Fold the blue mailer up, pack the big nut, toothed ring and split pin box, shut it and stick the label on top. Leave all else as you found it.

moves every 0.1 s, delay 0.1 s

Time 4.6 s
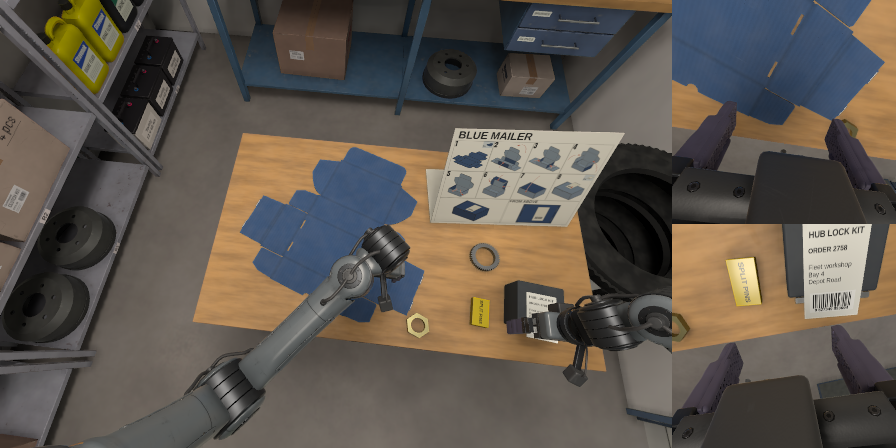C569 R613688257500600500599500489094e640590195 L523689290500600500599500489094e456646230

hold
R500498500 L500498500
R500491500e500491500 L500491500e500491500
R500483500e500483500 L500483500e500482500
R500477501e500478500 L501477500e500478500
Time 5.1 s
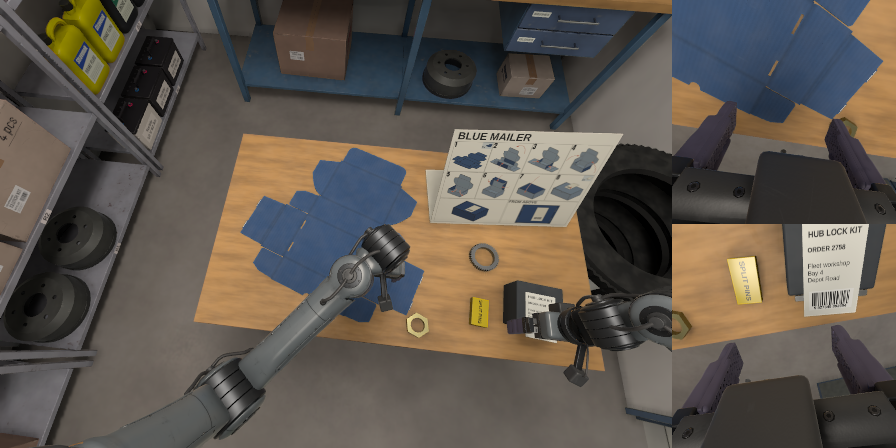C569 R613688257500600500599500489094e640591196 L523689290500600500599500489094e456647230

R500474500e501476500 L500474500e501479500
R500475500e501476500 L500476500e501480500
R500480500e500480500 L500480500e500480500
R500482500e500481500 L500481500e500480500
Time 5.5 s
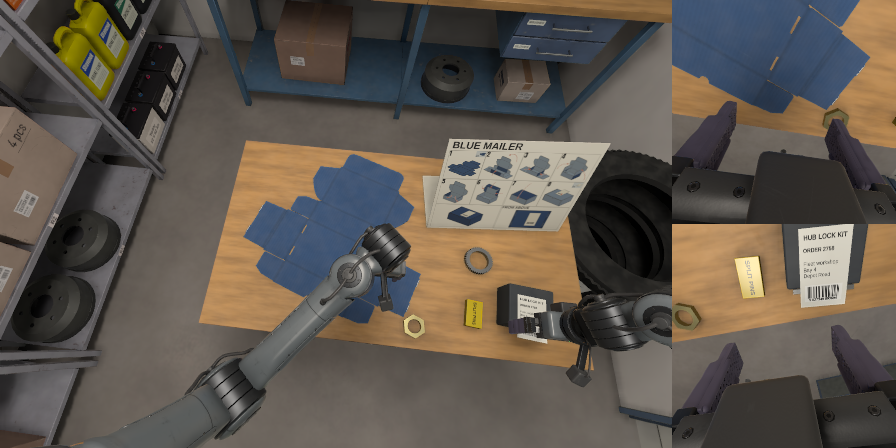C569 R613686257500600500599500489094e640589196 L523687290500600500599500489094e457646230

R500481500e500480500 L500481500e500480500
R501482500e500481500 L500482500e499480500
R500488500e498486500 L500488500e499481500
Re498496500
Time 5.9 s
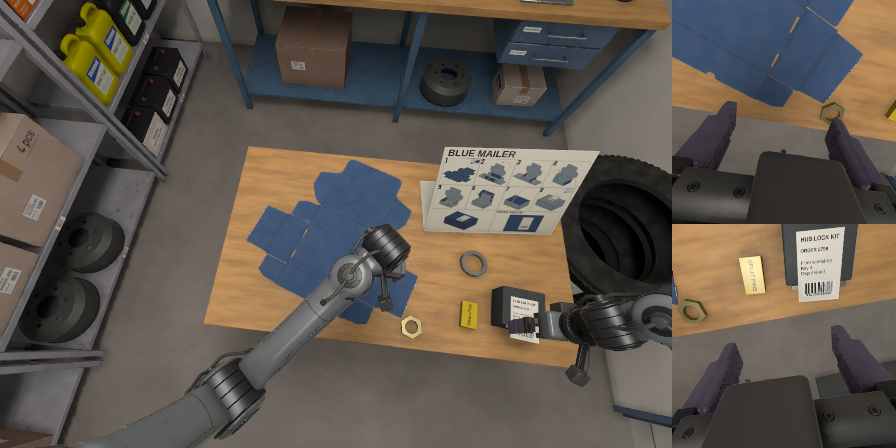C569 R613688257500600500599500489094e640590196 L523689290500600500599500489094e456646230

hold
R500500499
hold
hold
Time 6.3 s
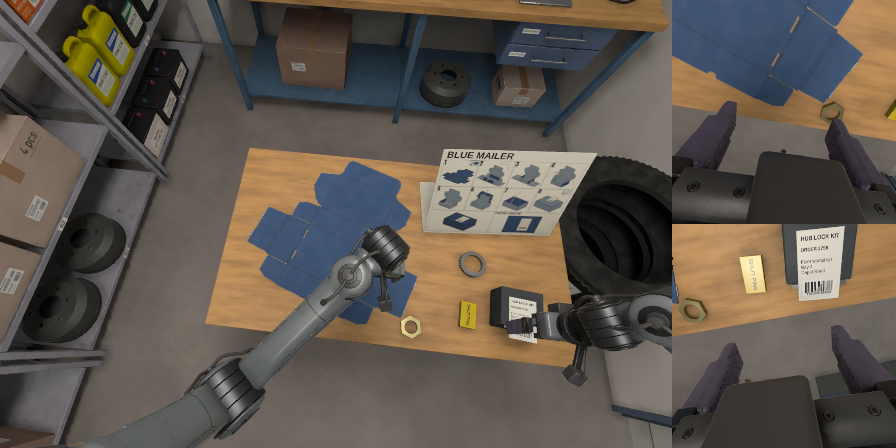C569 R613688257500600500599500489094e640590195 L523689290500600500599500489094e456646230

hold
L499501500501500500500
L496504500502499500500
L492509499503498500500
L488514499505497501500
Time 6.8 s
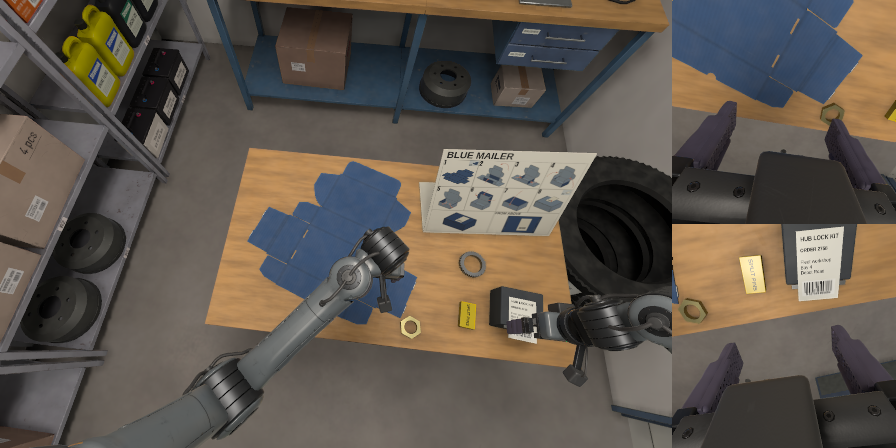C569 R613688257500600500599500489094e640590195 L522690290500600502599500489094e455646229

L485517498507497500500
L482520495508497500500
L480523491508497499500
L478526488508497498500
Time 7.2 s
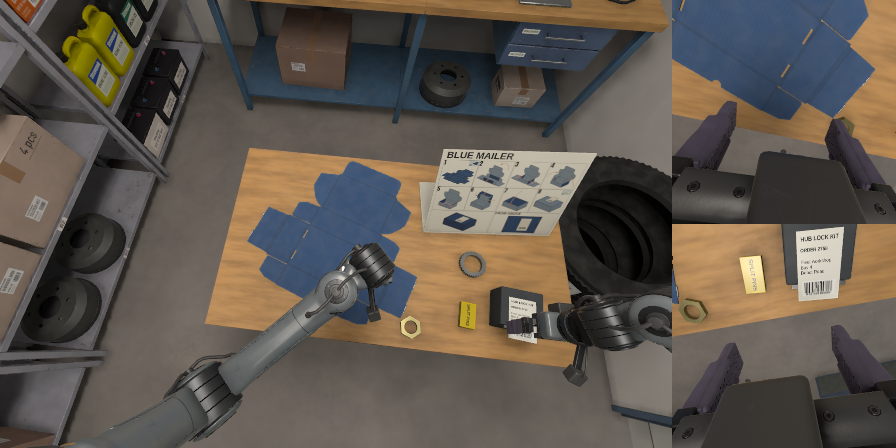C569 R613688257500600500599500489094e640590195 L516698289499599511600502494094e444648228

L474527482508498498500
L472528476507498497500
L470528470505499495500e450494491
L469528464504499494500
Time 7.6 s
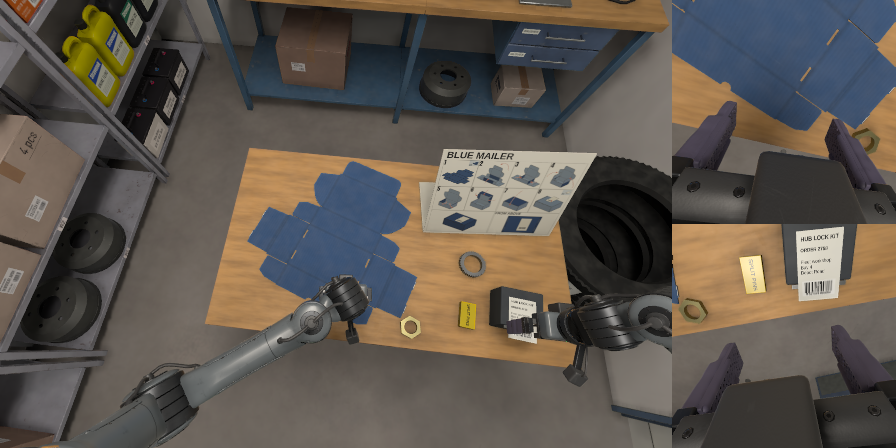C569 R613688257500600500599500489094e640590195 L505709281502597523600499498094e425649225

L466526457502499494500e448486491
L465523451499500494500e450483489
L463520447497500493500e452479490
L462516445495499493500e454476491
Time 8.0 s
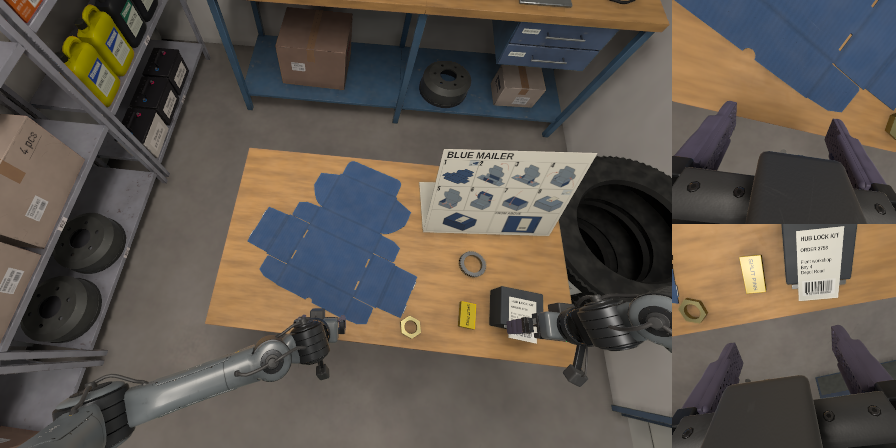C569 R613688257500600500599500489094e640590195 L491721262510596526599490498094e402643221

L462512444493498494500e458475492
L463508445492498494500e462474493
L465503447492497495500e467474494
L468499451492497496500e472475496
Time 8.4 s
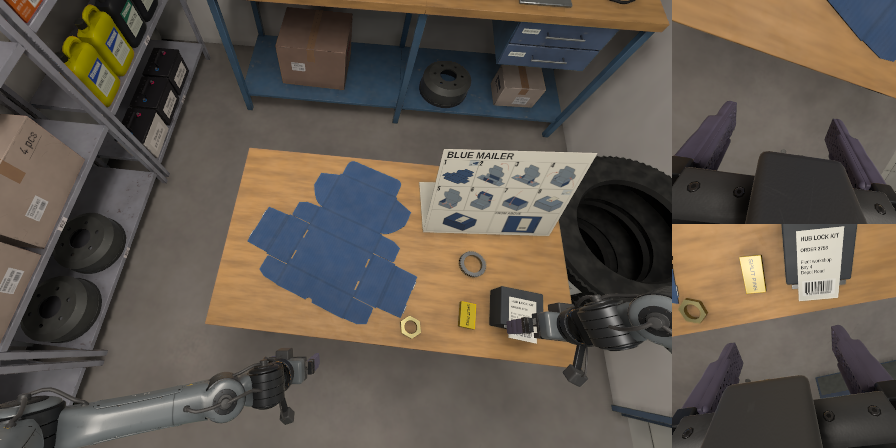C569 R613688257500600500599500489094e640590195 L474726238519597517598480502094e383632218

L472498457492497496500e476477497
L476497465493497497500e481480498
L482496473494498498500e486484499
L488496481496498499500e490489499
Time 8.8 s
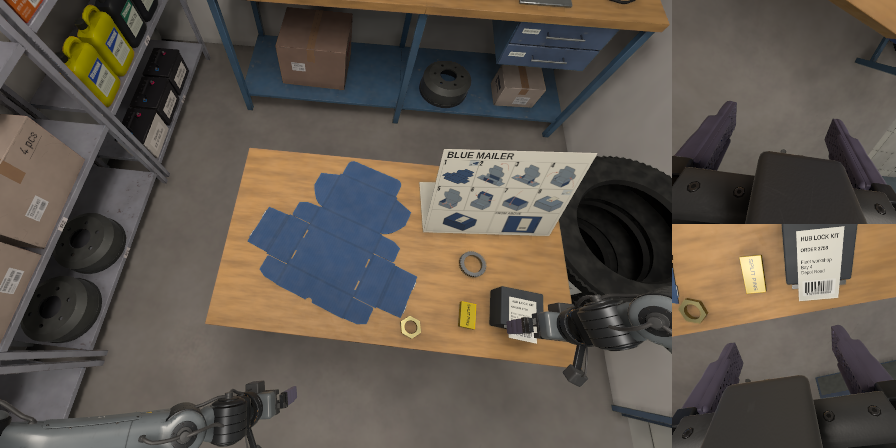C569 R613688257500600500599500489094e640590195 L460725217525597506596475511094e371620216

L493498489497499499500
L497499496
L500500500500500500500
hold
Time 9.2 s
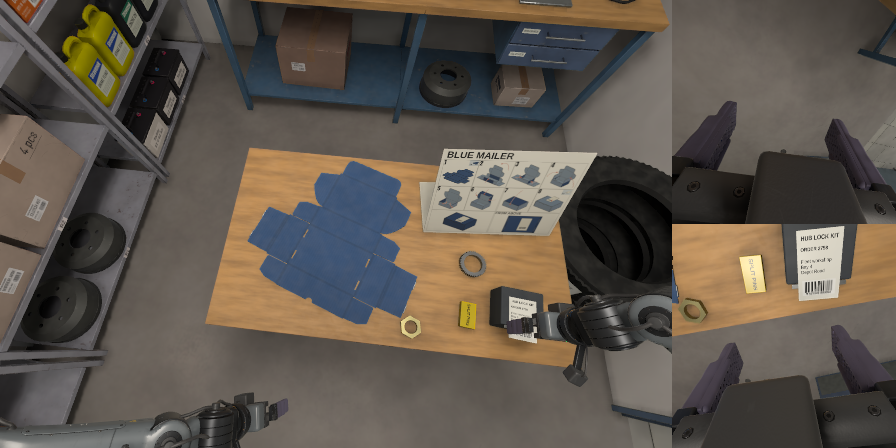C569 R613688257500600500599500489094e640590195 L457724213526597503596474513094e370618216

L500500500
hold
hold
R499500500
R498502501500499500500
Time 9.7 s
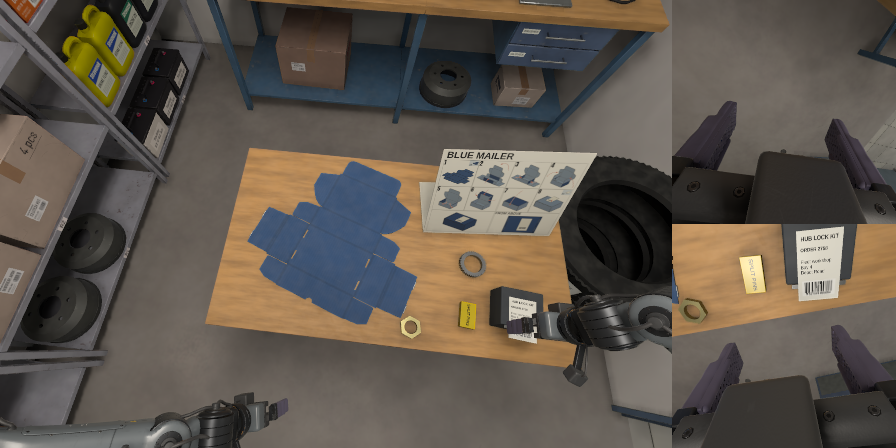C569 R613688257500600500599500489094e640590195 L457724213526597503596474513094e370618216

R494507503501497501500
R490512504501496501500
R486516505501494501500
R481520508502492502500e489527501
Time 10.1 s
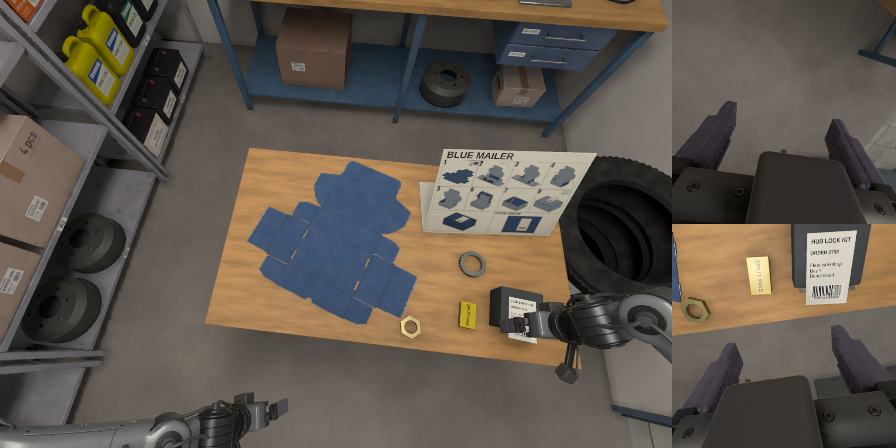C569 R610692259499600501600501494094e638594196 L457724213526597503596474513094e370618216

R476523510502491503500e485533501
R470527509502490503500e481536503
R465528510502488502500e478538505
R459529511502486502500e473540506
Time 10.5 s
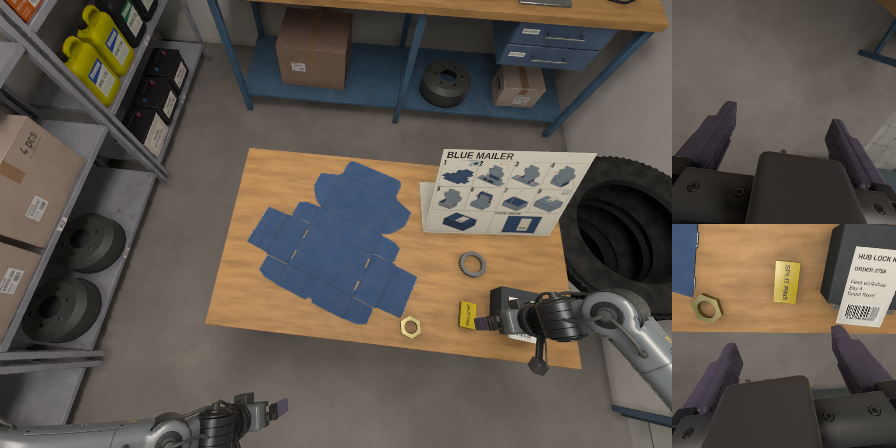C569 R596704263494600503599506511094e630612197 L457724213526597503596474513094e370618216

R453529511502485503500e469540507
R449527510501484503500e466538508
R445525510501484503500e463537509
R441522509502483503500e460534509
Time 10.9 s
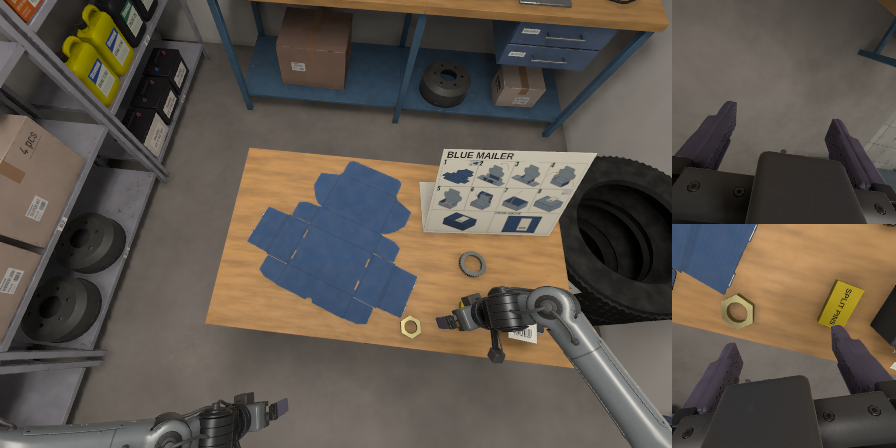C569 R574717268489599503593510535094e614629201 L457724213526597503596474513094e370618216

R439519507501482503500e458531509
R439515507501483503500e457527511
R441511507501483502500e458522510
R444507504501483502500e460518510
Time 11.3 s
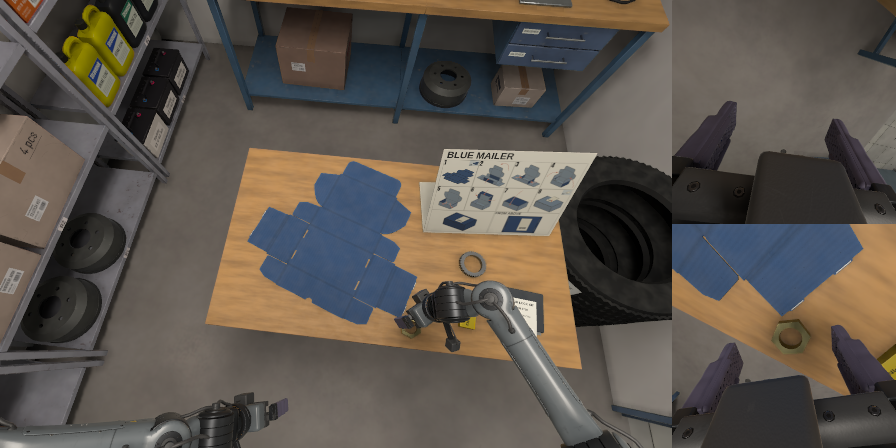C569 R550723271484599501582513556094e600639205 L457724213526597503596474513094e370618216

R447504503501485503500e463515509
R452501503501487502500e467512508
R459499502501488502500e471508507
R467498501501490502500e477505505
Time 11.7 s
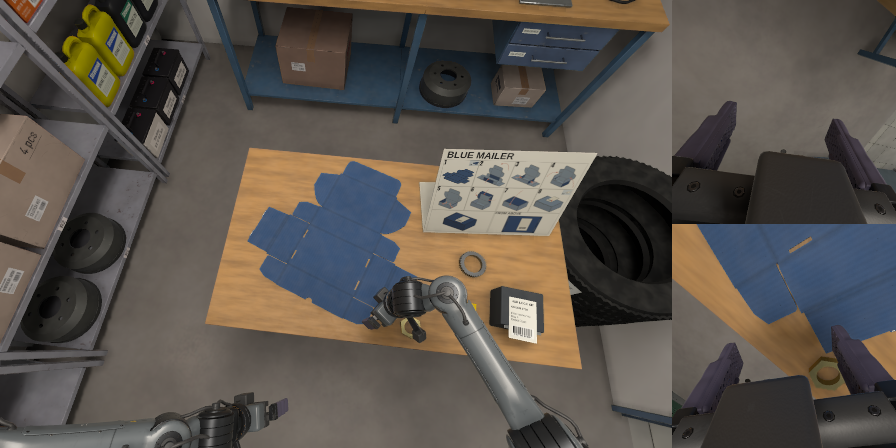C569 R528724272481598499567514573094e584646209 L457724213526597503596474513094e370618216

R477498501501493501500e483503504
R486499500500496501500e489502503
R493500500e495501501
hold
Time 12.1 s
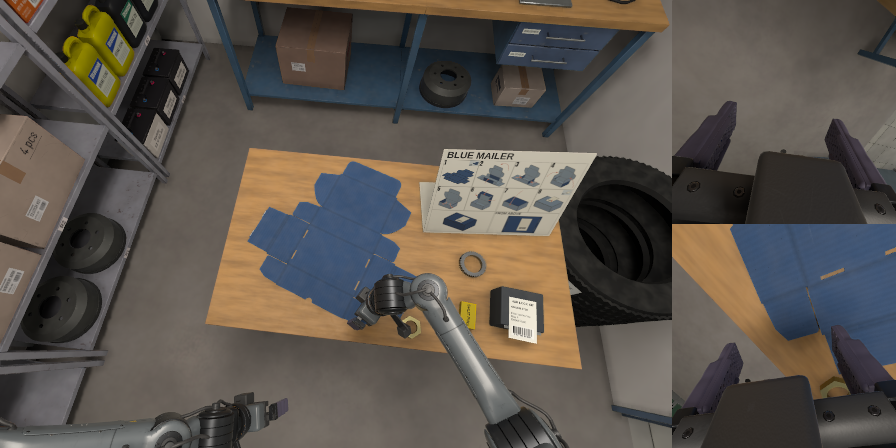C569 R519724273479598497560515579094e576648211 L457724213526597503596474513094e370618216

hold
hold
B503501498
B510503494
B521506488
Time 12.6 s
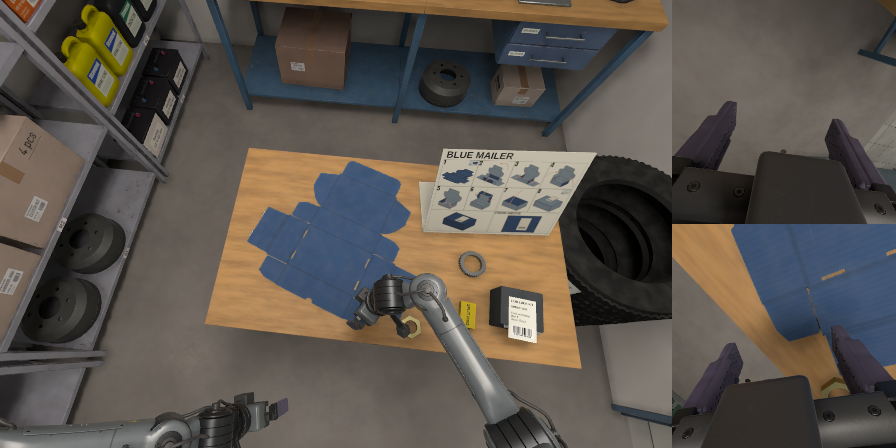C569 R519724272479598497560515579094e576647211 L457724213526597503596474513094e370618215

B531509482
B541511476
B548512472
B555514468
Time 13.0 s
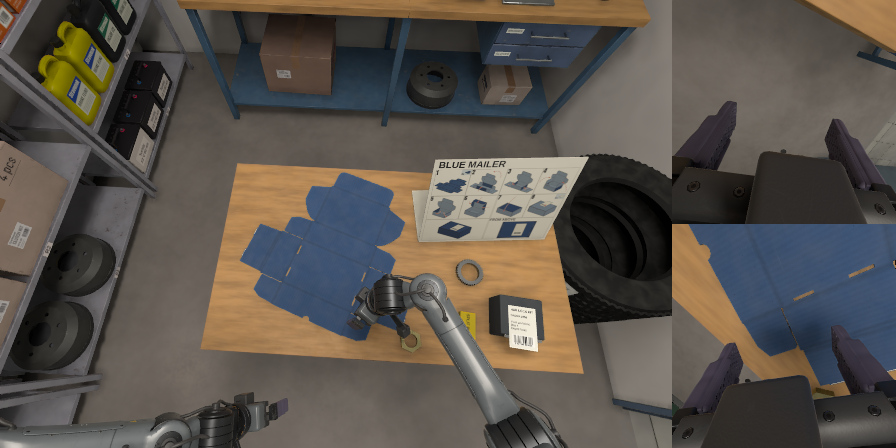C569 R519724272479598497560515579094e576647209 L457724213526597503596474513094e370618212

B559515466
B562516464
B563516463
B563516463
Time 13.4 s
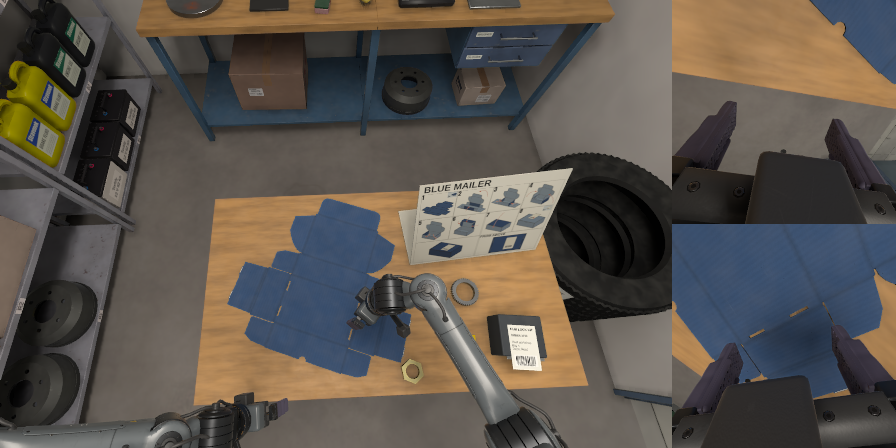C569 R519724273479598497560515579094e576647208 L457724213526597503596474513094e370618210

B561516464
B557515466
B551513470
B544512474
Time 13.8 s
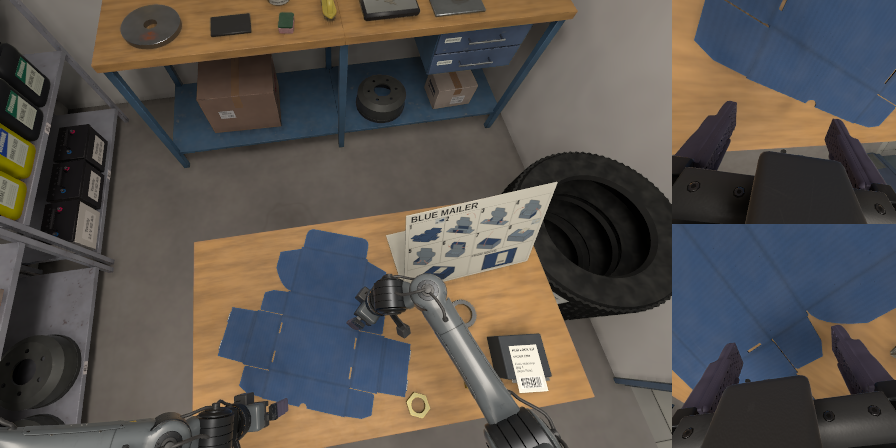C569 R519724273479598497560515579094e576648209 L457724214526597503596474513094e370618211

B536510479
B527507484
B516504490
B506502496
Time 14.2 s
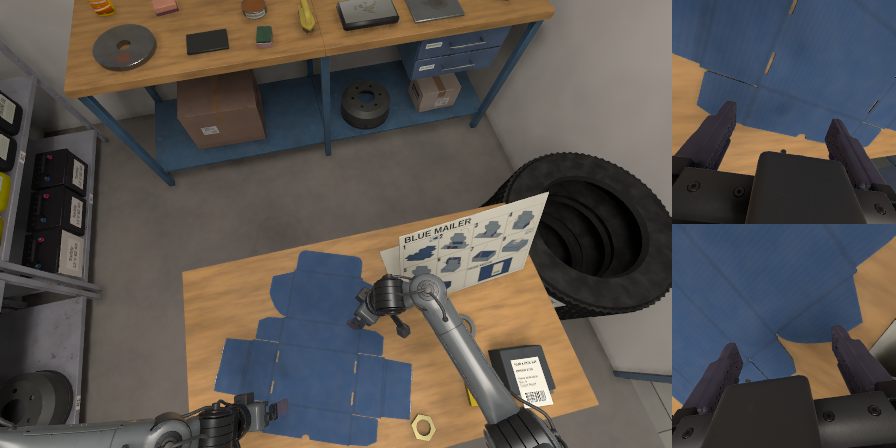C569 R519724273479598497560515579094e576648210 L457724214526597503596474513094e370618214

hold
hold
hold
hold
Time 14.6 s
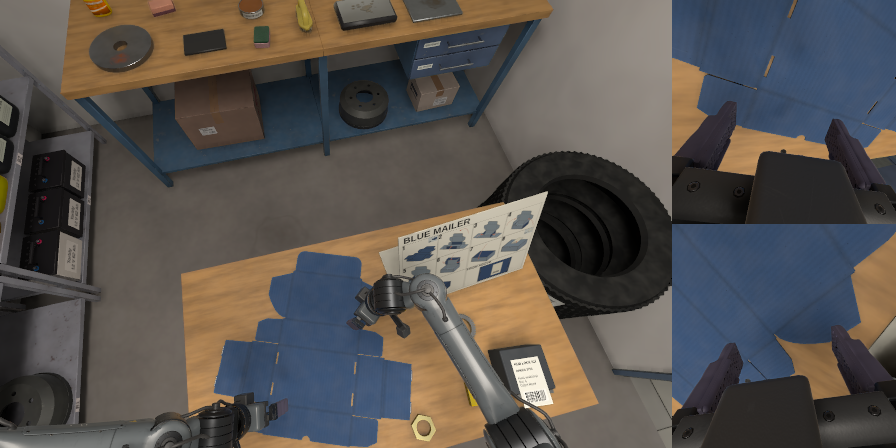C569 R519724273479598497560515579094e576648211 L457724213526597503596474513094e370618216

hold
R500505500500502500460 L500505501500502500460
R500511501500505500460 L500511501500505500460
R500517502500508500460 L500517502500508500460
R500522502500509500500 L499522502500509500500
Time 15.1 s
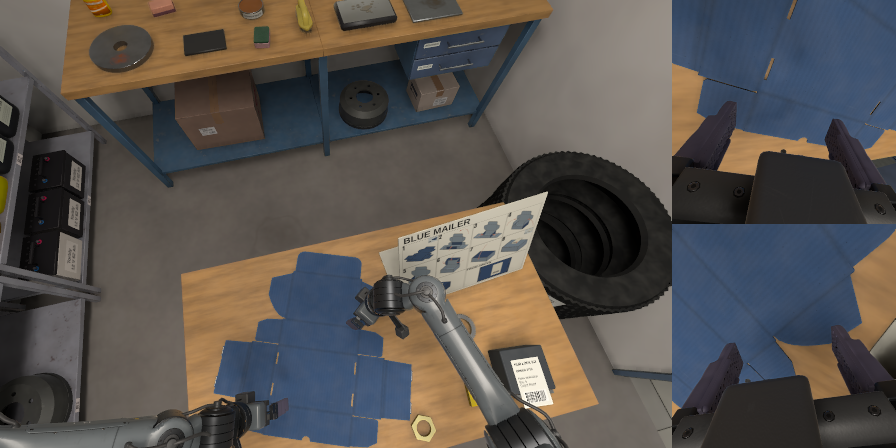C569 R519727273479598498564515576094e576648210 L457728214526597502596474508087e372620217

R500524502500510500500 L499524503500510500460
R500523502501510500460 L500523502500510500460
R500521502501509500460 L499522503500509500460
R500519501501507500460 L499519502500507500463
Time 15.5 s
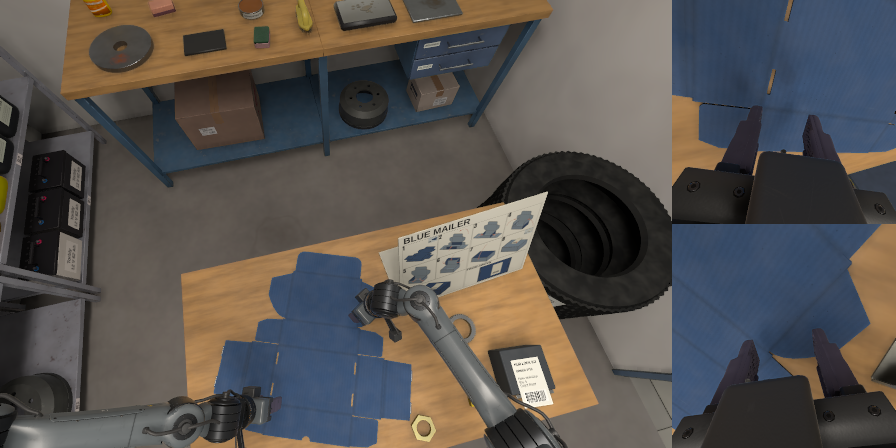C569 R518737274479598501573515567050e576648210 L457737215526597499596474495037e375624218

R500515502501504500464 L499515501499504500500
R500511501 L500512500
R500510500500500500500 L500510501
R500510500 L500510500
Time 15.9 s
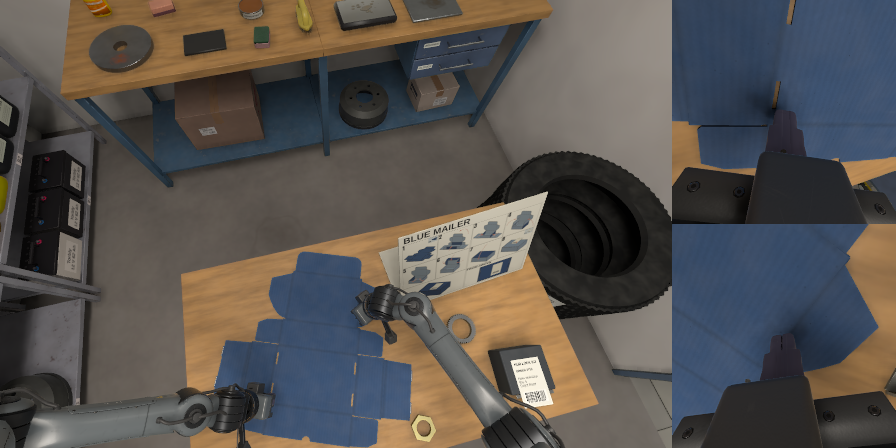C569 R518744274479598503577515562000e574648211 L457744215526597496596474489000e379628219

R500508500 L500508499
R500505500 L500506500
hold
L500503500
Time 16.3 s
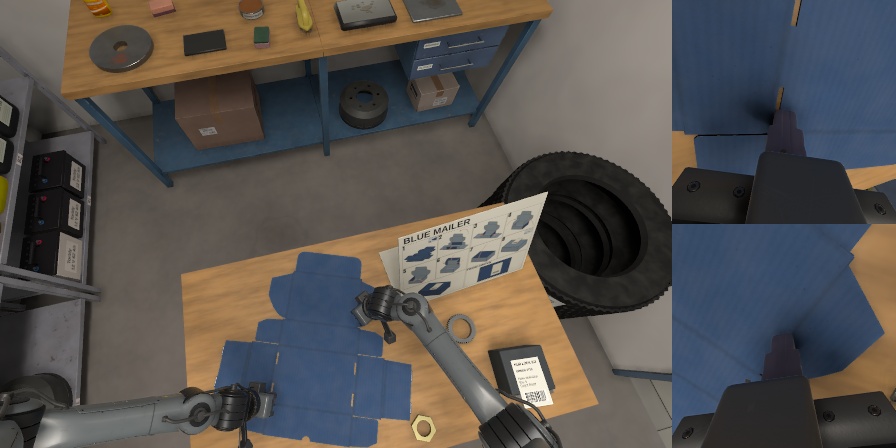C569 R519747274479598503577515562000e574648212 L457747215526596496596474489000e380629219

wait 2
R496503504 L507504495e506505501
R492504509 L514505489e510509499
R489505510 L519505486
R489505508 L520505485500501500500
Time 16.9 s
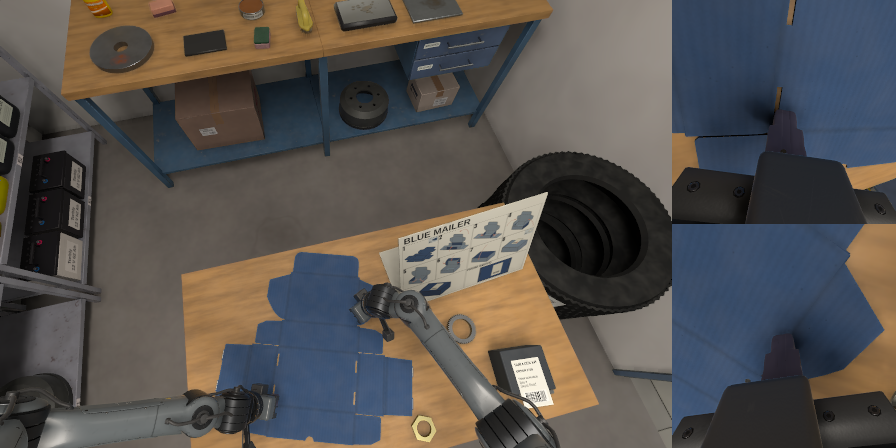C569 R517747277480598503577514562000e571648215 L460747213525597497596474489000e382631218

R488504507 L521504485
R488503506 L519504487
R492503502 L513504492
R496503499
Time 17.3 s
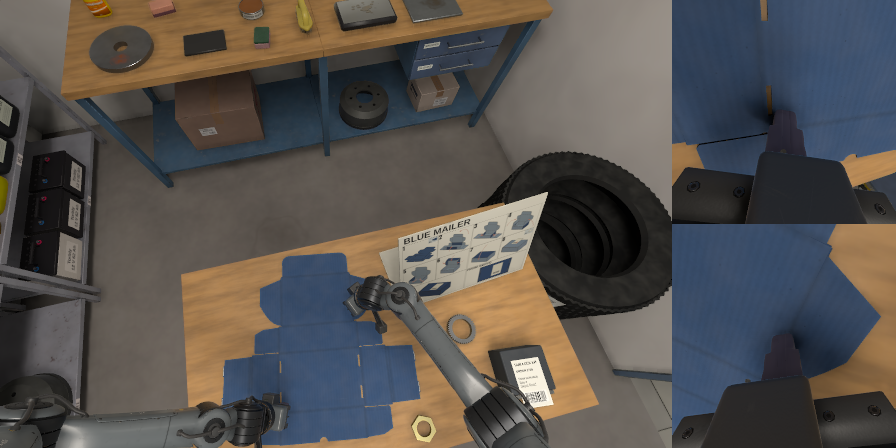C569 R512747281480598503577514562000e567647219 L467747208525597497596475489000e386634216

hold
hold
R499492497 L502492500
R499483493499499500500 L504482503500500498500
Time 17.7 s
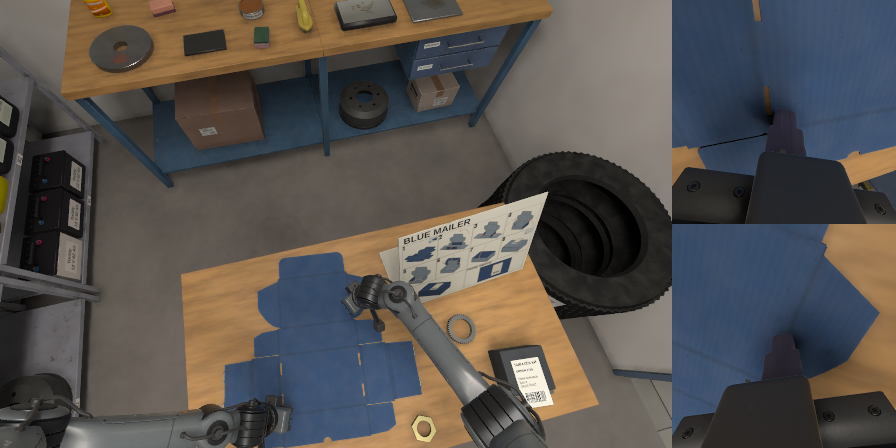C569 R512745281480598503577514562000e568647218 L468745208525597497596475488000e385633216

R499484479500494499500 L514483517500496494500
R498491462501488498500 L525490533500493489500e502500510
R498497450501485497500 L533495539500491486500e507504512
R498500449501484497500 L533498541500491486500e510506510
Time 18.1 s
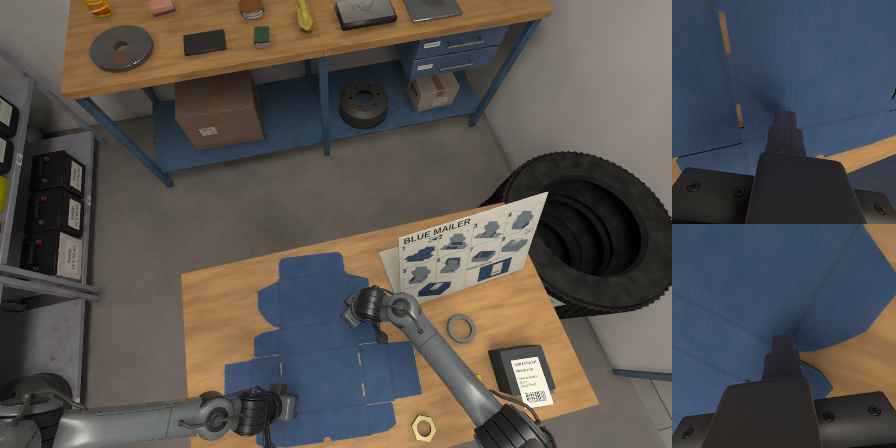C569 R511741266482598501567511573000e574648209 L478740220539592500592461497000e385633219

R497501449501484497500 L532499541500491487500e513508509
R497501450501484497500 L531500540500491487500e515509508
R497501449501484497500 L524508531500493490500e517510506
R497501449501484497500 L515516520500496493500
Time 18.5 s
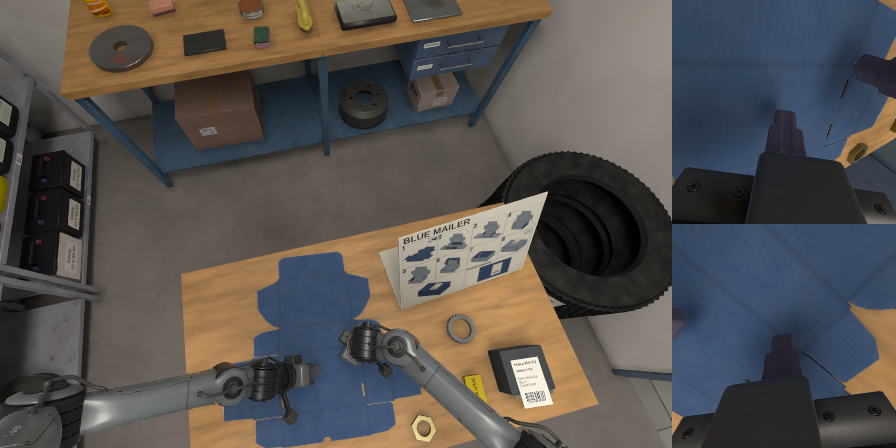C569 R510741247486599499550508586000e581647203 L489741235554584505584446507000e390636222

R498501449501484497500 L507516509
R498501450501485497500 L502512503
R497502450501485497500 L499507500
R497502450502484497500
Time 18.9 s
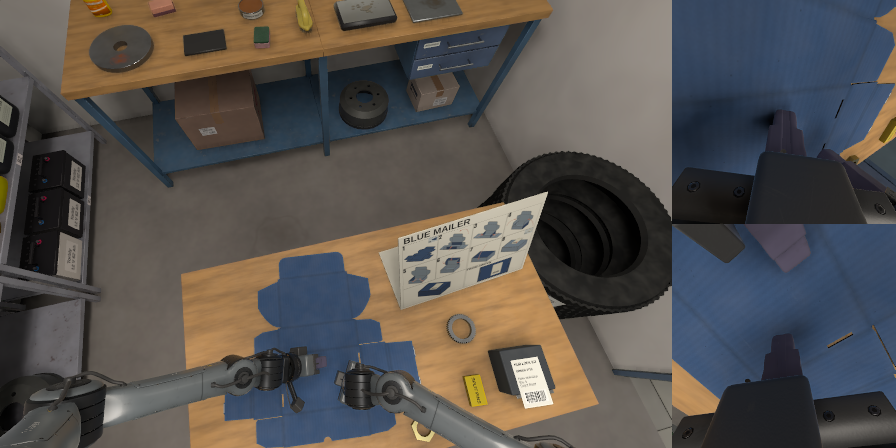C569 R509741221492600498526504596000e589645199 L492746239557582506581442509000e396639223

R497501450502484497500
R498501449501484497500
R498501449501484497500
R498502452501485497500
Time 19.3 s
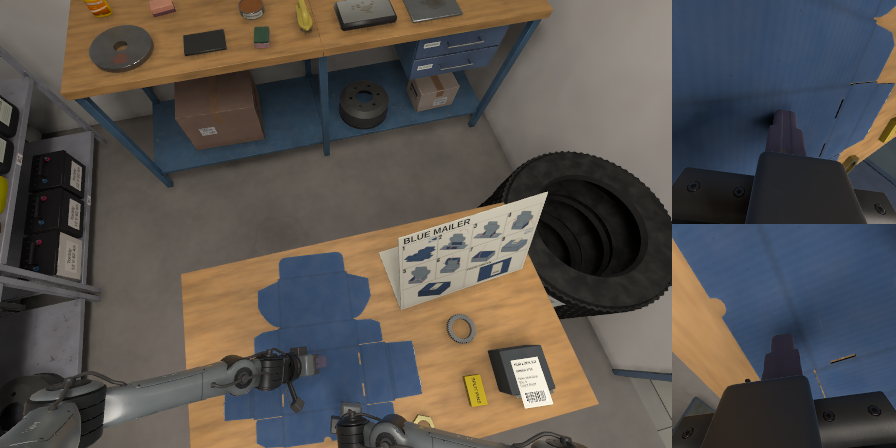C569 R508742202496600499505501600000e590644201 L492746239558582506581442509000e396639223

R498509462500488498500
R498515474500492498500
R499515486500496499500
R500511494
